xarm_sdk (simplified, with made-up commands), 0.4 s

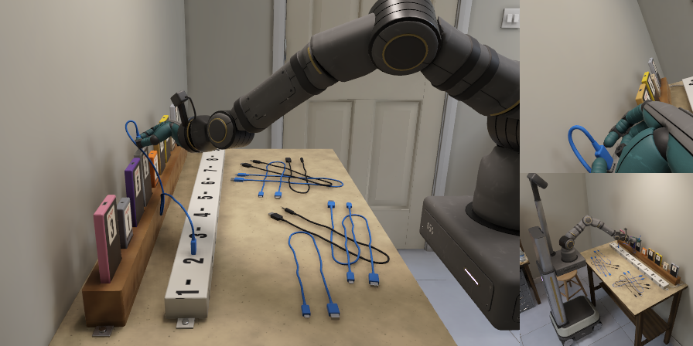R 699 -201 997, 95 0 -33, 0 -100 0, 8, tips 14 25 90, 15 54 92, 6 36 62. Base. Camera 502 697 1243, -4 -94 -33, -100 4 1
arm.set_servo_cartesian([698.6, -201.4, 996.9, -179.4, -71.0, -0.5])
arm.set_gripper_position(79)
arm.move_thumb(14.4, 24.9, 90.2)
arm.move_index(14.6, 53.6, 91.6)
arm.move_middle(5.6, 36.4, 61.9)
base.move(0.0, 0.0, 0.0)

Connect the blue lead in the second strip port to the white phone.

arm.set_servo_cartesian([700.1, -201.1, 996.2, -179.5, -70.9, -0.5])
arm.set_gripper_position(69)
arm.move_thumb(14.4, 25.8, 90.3)
arm.move_index(14.6, 53.3, 91.6)
arm.move_middle(5.6, 37.1, 61.5)
base.move(0.1, 0.1, 0.0)
